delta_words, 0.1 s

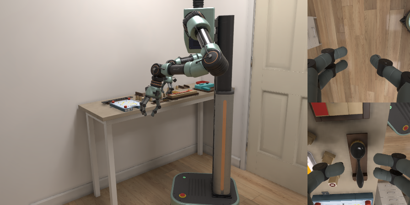R 74 480 2074, -21 97 -16, 59 0 -81, 40, tips 0 -29 129, 12 28 131, -12 28 131. L -41 426 1395, -28 96 -10, 83 29 48, 35, tips 0 27 146, 12 -26 147, -12 -25 146. Base. Camera 539, -1 26 97, 100 3 0

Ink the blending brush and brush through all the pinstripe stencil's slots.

R left 4 down 19 near 2 tipaway 0 open 1t500500500i500500500m500500500 L right 0 tipaway 0 open 1t500500500i500500500m500500500 B500500500
